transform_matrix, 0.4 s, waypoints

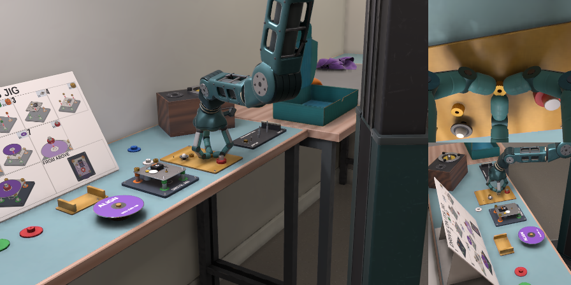R 296 -335 5, 0 0 -100, -31 95 0, 10, tips 0 -13 136, 12 7 135, -11 7 136. Base. Camera 173 1089 543, 7 -94 -32, -100 -7 -3
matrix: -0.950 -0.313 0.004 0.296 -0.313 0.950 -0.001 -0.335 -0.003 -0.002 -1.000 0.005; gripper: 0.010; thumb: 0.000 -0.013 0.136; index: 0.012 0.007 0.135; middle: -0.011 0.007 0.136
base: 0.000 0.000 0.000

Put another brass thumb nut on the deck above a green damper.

matrix: -0.953 -0.304 0.000 0.305 -0.304 0.953 0.005 -0.318 -0.001 0.005 -1.000 0.049; gripper: 0.000; thumb: 0.000 -0.010 0.133; index: 0.007 0.004 0.132; middle: -0.006 0.003 0.132
